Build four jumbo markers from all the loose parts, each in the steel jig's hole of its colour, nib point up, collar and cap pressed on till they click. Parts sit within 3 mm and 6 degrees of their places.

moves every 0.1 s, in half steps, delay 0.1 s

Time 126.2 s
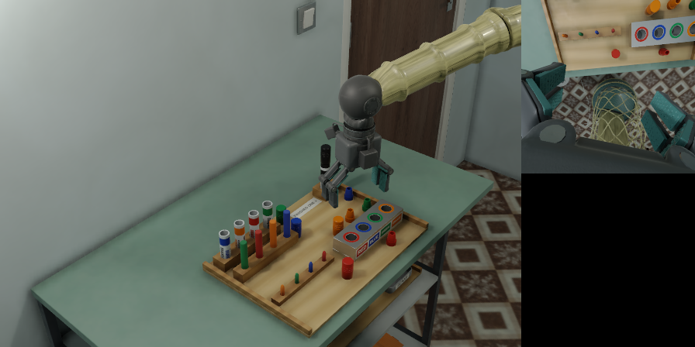C534 R546709532500600500590500544112e657628575

hold
B500500505
B500500516
B500500532
R496500497 B500500547
R495500496 B500500559
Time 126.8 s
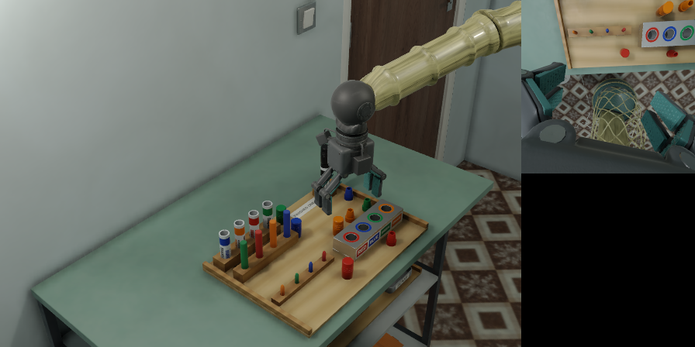C534 R540709524500600500587501549112e650628574

B500500566
B500500570
R499500498 B500500570
B500500566
B500500557
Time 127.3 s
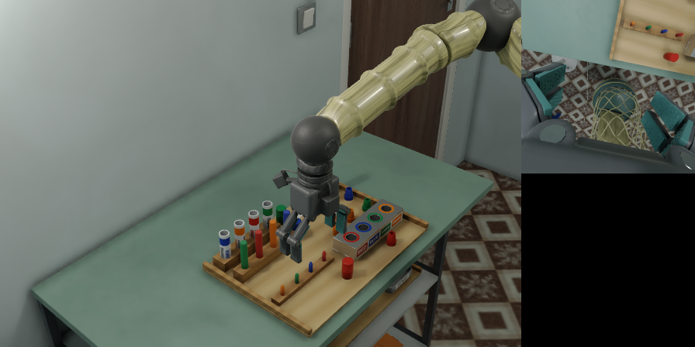C534 R520710489500600500572500569112e615628565

R503498501 B500500546
R504498503 B500500531
B500500515
R503500505
hold
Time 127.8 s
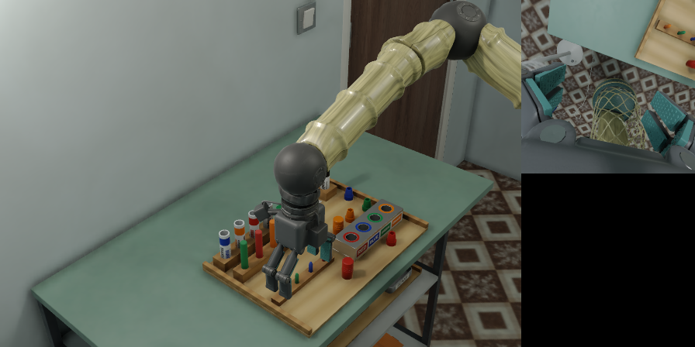C534 R514709471500600500563500578112e596628557

hold
R499500498
hold
hold
hold
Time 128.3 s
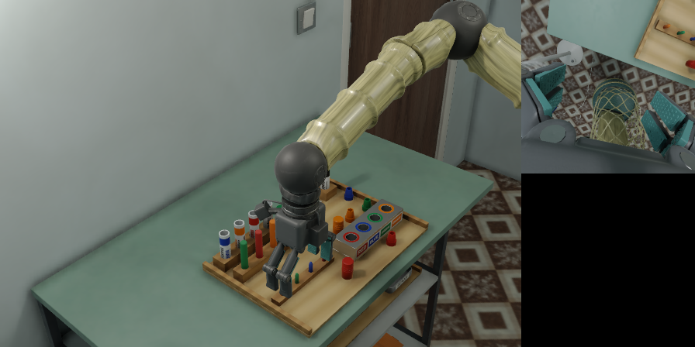C534 R514710471500600500563500578112e596628557

R496496509500500500460
R492496523500500500460
R485504544500500500460
R477512567500500500460
R471520584500502500467
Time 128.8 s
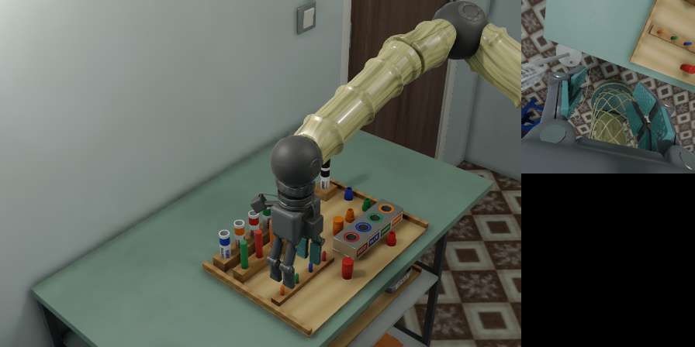C534 R511710480500600500563500578056e598630561

R468528595
R467532598500502500500
R467532598
R468534595
R468534595
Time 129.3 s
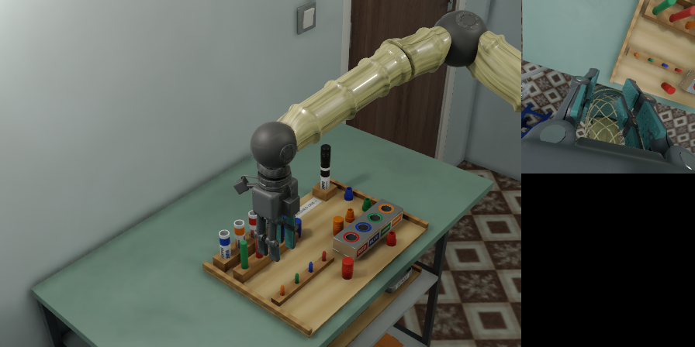C534 R502718506500600499564500577038e602639570

R468536595500502500500
R468534595
R468536595503502501500
R468534595503502501500
R467536593
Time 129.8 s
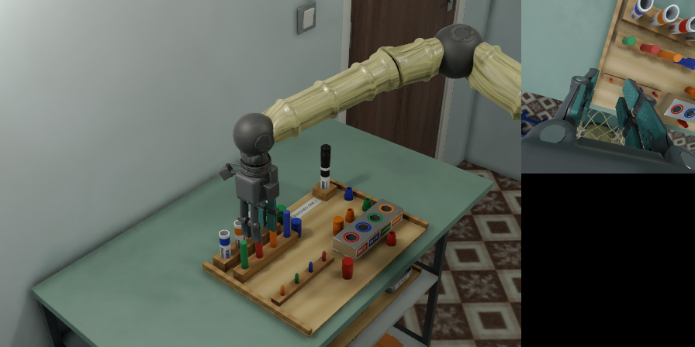C534 R493727529501600499565500576038e603647575

R467536593501502502500
R468538595
R468536592500502500500
R471536584
R473534572
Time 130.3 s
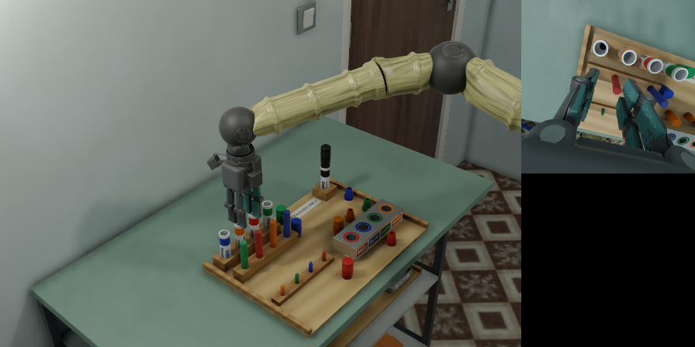C534 R484738557501600498566500575038e601660577

R482526546
R489516526
R496508509
hold
R499498498501502502500
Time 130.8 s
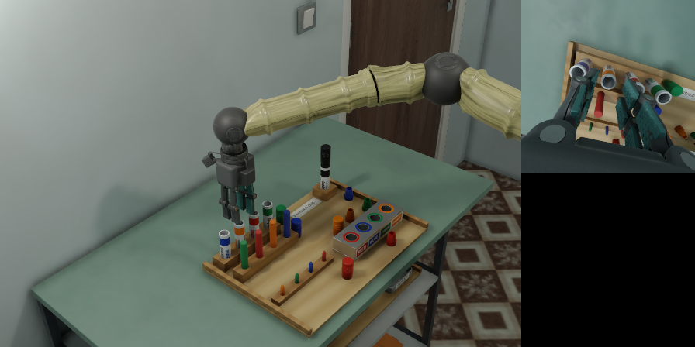C534 R481743564501600499566500575038e599664577

hold
hold
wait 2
R499500498
hold
hold
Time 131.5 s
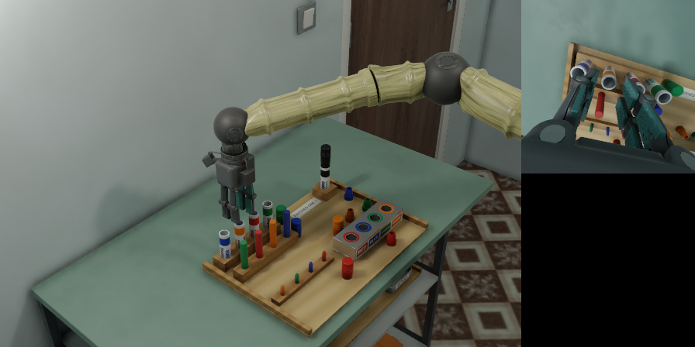C534 R481742564500600499567501574038e599664577

hold
R500510500
R501526502502498499500
R501548502
R501560502
R500552500
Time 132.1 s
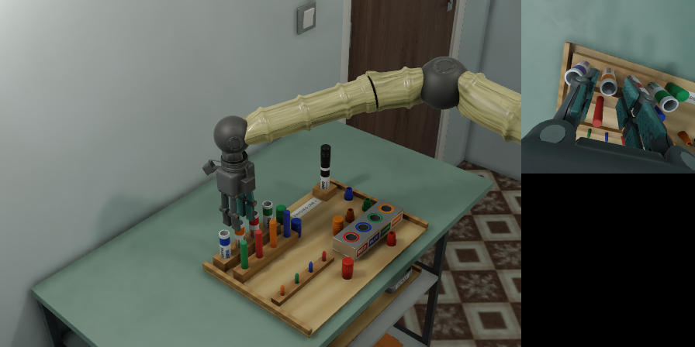C534 R481751564501600500566500575038e598669577

R500534500
R500514500
hold
hold
R500500500500500500482
hold
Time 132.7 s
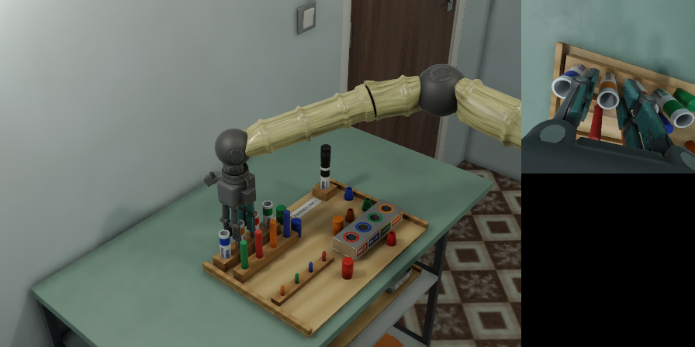C534 R481756564501600500566500575038e598671576

hold
hold
R500492500
R500482500500500500495
R502460499
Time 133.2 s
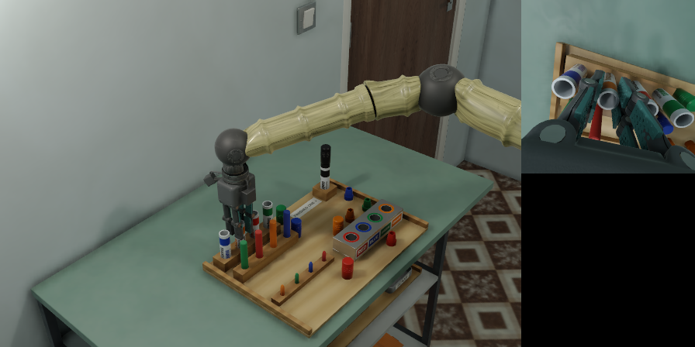C534 R481755564501600500566500575023e598670577

R502434499e506460499
R507410501e514444501
R518398504
R537402509
R557410517
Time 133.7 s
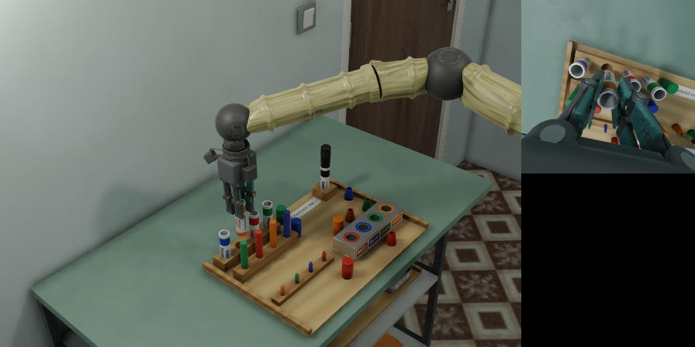C534 R484734565500600500566500575023e604657579

R576430522
R591448528
R600470530
R604484532
R607498533
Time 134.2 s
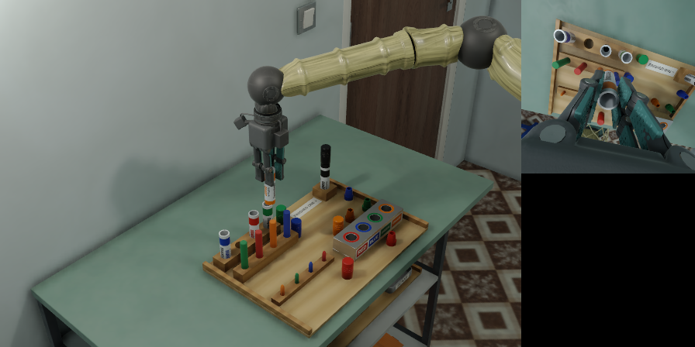C534 R503720571500600500566500575023e622648590

R606508531
R606516531
R606520531
R606522531
R606526531
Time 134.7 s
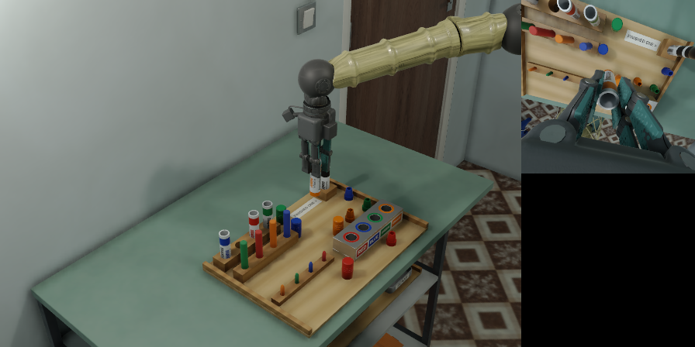C534 R534722581500600500566500575023e654647604

R603528530
R603530530
R601534531
R599540528
R590546526
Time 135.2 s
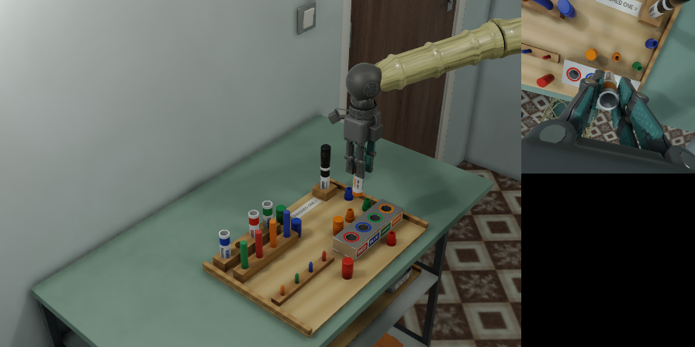C534 R562731590500600500566500575023e682652610

R575550521
R551546513
R526538506
R508522502
R502508499
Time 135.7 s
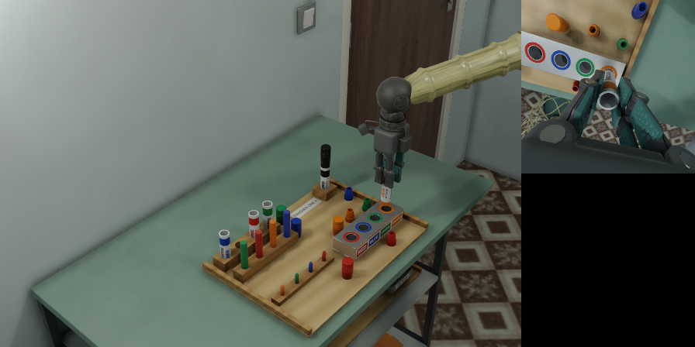C534 R576742594501600500566500575023e692657611

hold
hold
hold
R499502498
R500506496
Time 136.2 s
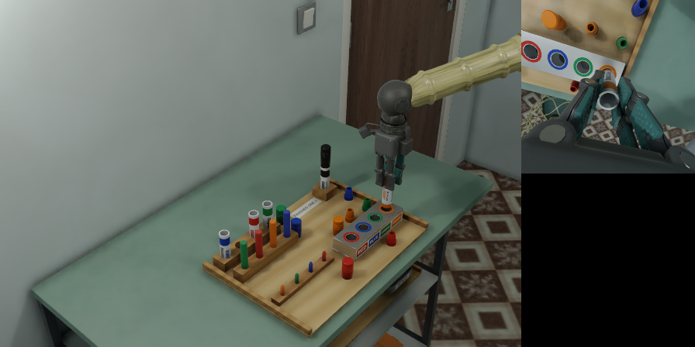C534 R577743594501600500566500575023e693657611

R503510496
R501516497
R500530500
R500544500
R500544500
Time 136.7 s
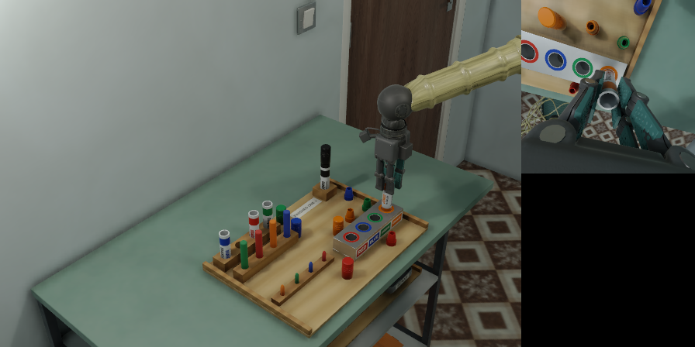C534 R577747594501600500566500575023e692658611

R499530498e497518504
R501514497
hold
R500500500
hold
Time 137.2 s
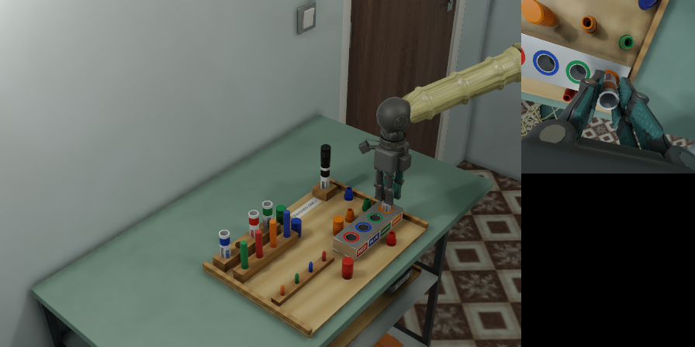C534 R577754593500600500566500575023e691662612

R500500500500500500512
hold
hold
hold
R499496498
R499486498
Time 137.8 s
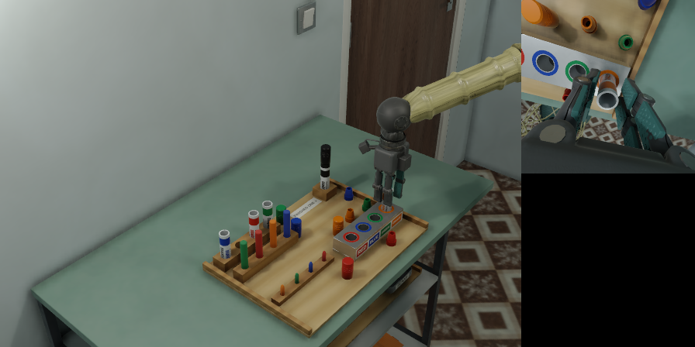C534 R577754594500600500566500575035e691662612

R499474498
R497456499
R492442498
R465444494
R436458492500500500503
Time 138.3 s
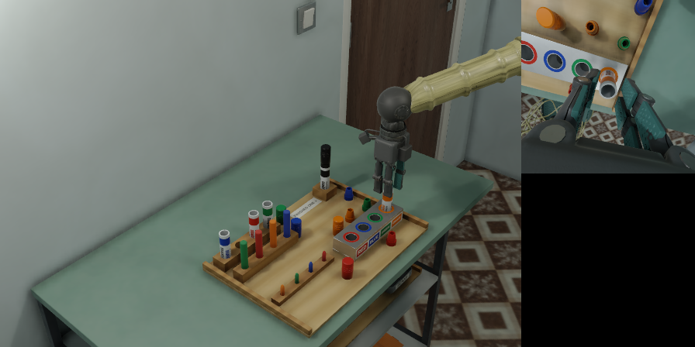C534 R576745594500600500566500575035e692658611

R409474488
R397486486
R392494486
R390500487
R390504487
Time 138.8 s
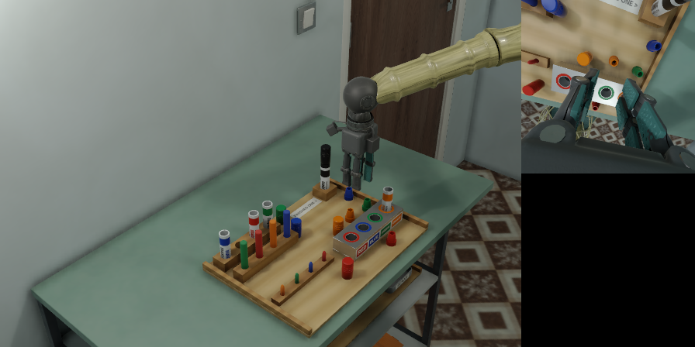C534 R553739591501600499566500575038e669654609

R390508487
R390508487e397518474
R389510485
R392512486
R395512487
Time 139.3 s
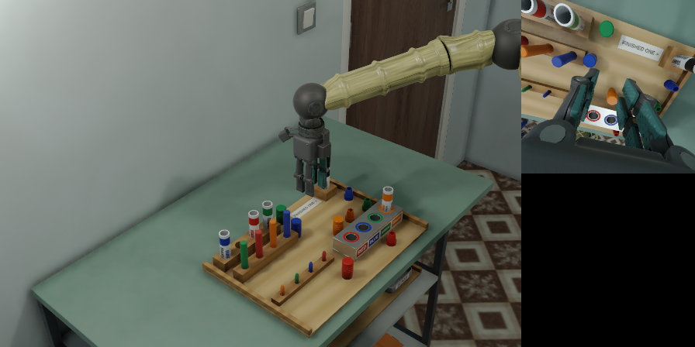C534 R524740587501600499566500575038e640656601

R402512487
R416514491
R440514494
R467514498
R487508500
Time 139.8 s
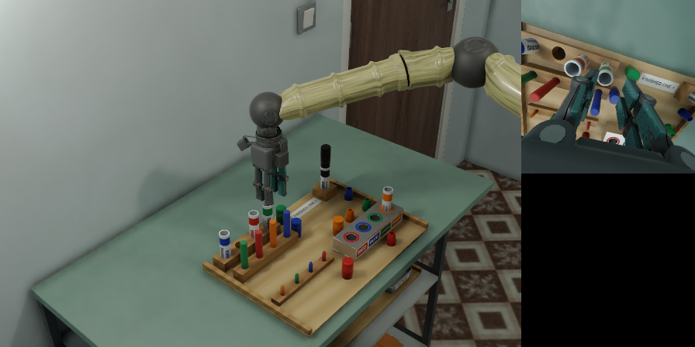C534 R500744583501600499566500575038e618662591

hold
hold
R502508499
R502520499
R500538500500502500500
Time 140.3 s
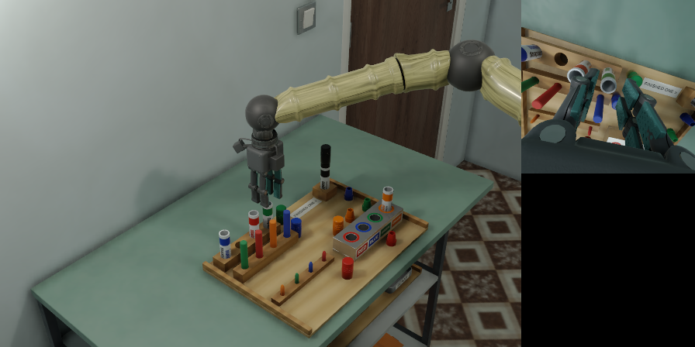C534 R498746583500600500566500575038e616663590

R500548500
R499544498
R499528498
hold
R502502499
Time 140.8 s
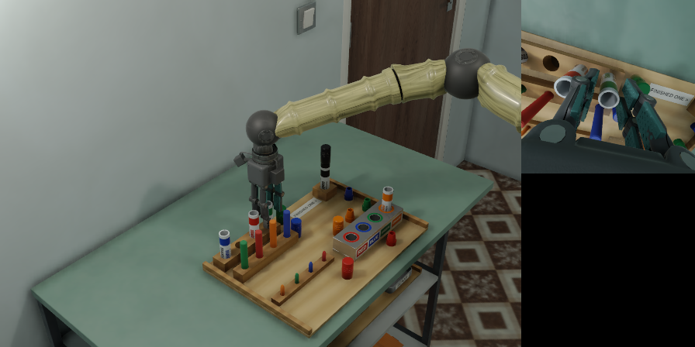C534 R498756583500600500567500574038e615668590

R500500500500500500482
R500500500
hold
hold
R500498500
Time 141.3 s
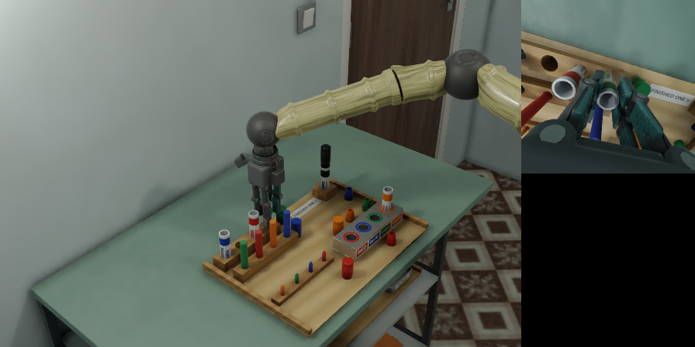C534 R498756583500600500567500574023e615668590

R500488500500500500495
R500476500
R502452499
R505434497
R520424498
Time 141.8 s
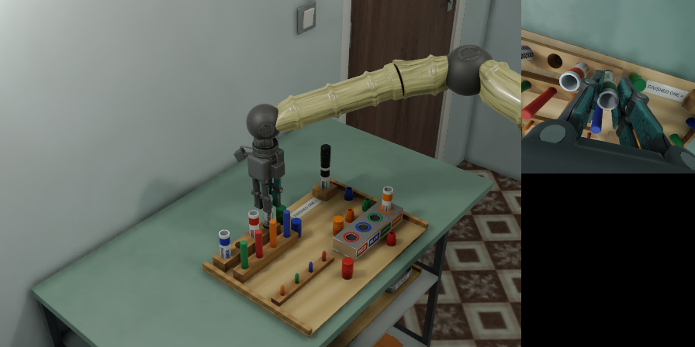C534 R498749584500600500567500574023e616666590

R540430499500500500500
R566452500
R589478500
R600496500
R602504499
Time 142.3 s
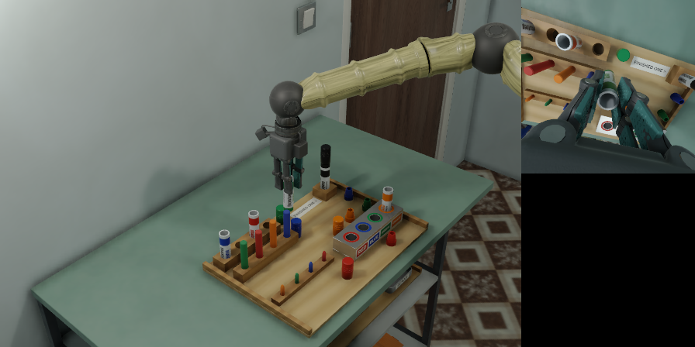C534 R517736584499600500567500574023e635655599

R604508498
R604510498
R605508500
R605508500
R604508498
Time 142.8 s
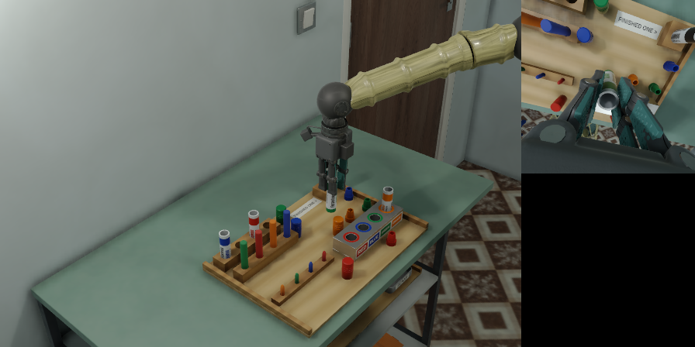C534 R545738584499600500567500574023e661653607

R599508498
R590512499
R577514499
R552516499
R527516499
